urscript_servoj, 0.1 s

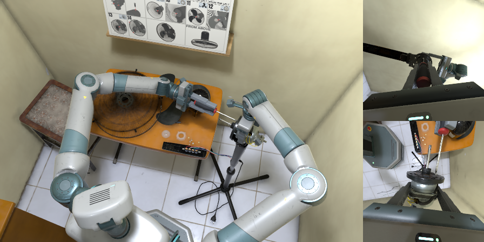R joints 113 32 -110 93 -72 83 -32, 640 -181 984, 0 -2 -100, 100 -2 0, 81. L joints 89 35 -114 85 30 47 166, 669 -11 983, 1 -100 3, 39 3 92, 30. Torso joints 626. Base. Camera 37 -262 2259, 36 24 -90, 50 -87 -3
servoj([1.9756, 0.5540, -1.9171, 1.6258, -1.2486, 1.4505, -0.5634]) # right
rq_move(93) # right
servoj([1.5451, 0.6076, -1.9837, 1.4752, 0.5170, 0.8122, 2.8999]) # left
rq_move(195) # left
set_torso([0.626])
set_base([0.000, 0.000, 0.0000])

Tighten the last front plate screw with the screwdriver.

servoj([1.9751, 0.5554, -1.9161, 1.6270, -1.2489, 1.4471, -0.5631]) # right
rq_move(113) # right
servoj([1.5428, 0.5981, -1.9797, 1.4738, 0.5201, 0.8037, 2.8978]) # left
rq_move(215) # left
set_base([0.000, 0.000, 0.0001])
